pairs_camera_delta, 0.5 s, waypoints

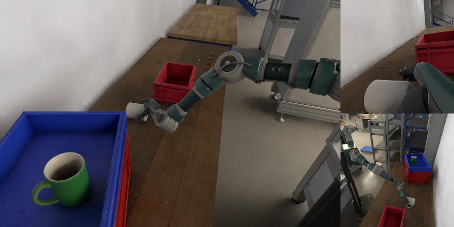R -145 -15 1025, -76 21 61, 24 -79 57, 96, tips 15 -12 123, 22 106 124, 4 106 126, -13 107 122, -28 104 102. Camera 1558, 6 -80 -60

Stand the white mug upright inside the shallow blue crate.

position x=-11 y=+6 z=+11 rotation rx=+0.0 ry=+0.1 rz=+0.0 grip=-1 thumb thumb_x=+0 thumb_y=+0 thumb_z=+0 index index_x=+0 index_y=+0 index_z=+1 middle middle_x=+0 middle_y=+0 middle_z=+0 little little_x=-1 little_y=+0 little_z=+0
